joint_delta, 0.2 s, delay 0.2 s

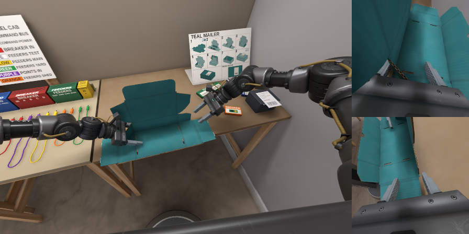R joints 88 36 -116 78 -31 38 -133, 575 -172 60, -11 70 -71, 99 15 0, 60. L joints 80 42 -122 99 -5 11 -119, 520 127 20, 14 -79 -60, -99 -14 -5, 78. Torso joints 781. Base. Camera 125 -9 612, 63 -7 -77, -11 -99 0

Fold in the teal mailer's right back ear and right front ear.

R477489525570512414540500 L496496495499500485489499 B500500500
